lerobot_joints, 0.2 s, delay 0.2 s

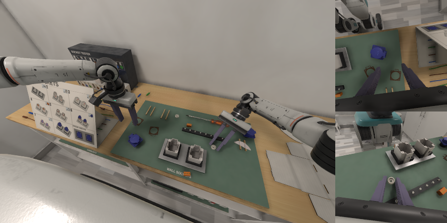R joints 76 14 -104 36 -50 98 -132, 452 -119 30, -61 35 -71, 50 87 0, 29. L joints 104 65 -112 114 -89 79 -132, 406 310 115, 0 0 -100, -1 100 0, 68. Torso joints 377. Base. Camera 145 25 545, 64 21 -74, 31 -95 0
{"right_j1.pos": 75.6, "right_j2.pos": 14.3, "right_j3.pos": -103.6, "right_j4.pos": 36.3, "right_j5.pos": -50.0, "right_j6.pos": 98.4, "right_j7.pos": -131.8, "right_grip.pos": 23, "left_j1.pos": 103.8, "left_j2.pos": 65.3, "left_j3.pos": -111.7, "left_j4.pos": 114.5, "left_j5.pos": -88.5, "left_j6.pos": 79.4, "left_j7.pos": -131.7, "left_grip.pos": 53, "t1.pos": 376.9, "forward.pos": 0.0, "left.pos": 0.0, "turn_left.pos": 0.0}

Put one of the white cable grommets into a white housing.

{"right_j1.pos": 75.5, "right_j2.pos": 14.2, "right_j3.pos": -103.6, "right_j4.pos": 36.0, "right_j5.pos": -50.0, "right_j6.pos": 98.4, "right_j7.pos": -131.9, "right_grip.pos": 15, "left_j1.pos": 103.7, "left_j2.pos": 65.3, "left_j3.pos": -111.7, "left_j4.pos": 114.5, "left_j5.pos": -88.5, "left_j6.pos": 79.4, "left_j7.pos": -131.7, "left_grip.pos": 53, "t1.pos": 376.9, "forward.pos": 0.0, "left.pos": 0.0, "turn_left.pos": 0.0}
